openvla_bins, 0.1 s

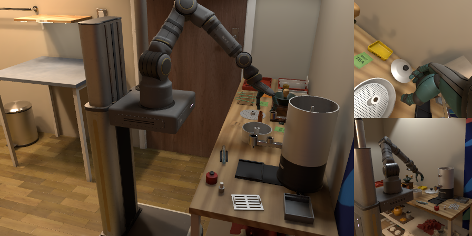R 362 -39 1262, 1 91 41, 84 22 -49, 40, tips 12 13 105, 20 66 105, 5 66 106. Base. Camera 661, -1 -91 -42

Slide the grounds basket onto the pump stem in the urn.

126 137 139 128 128 128 126 128 128 128 128 128 128 128 128 128 128 128 128
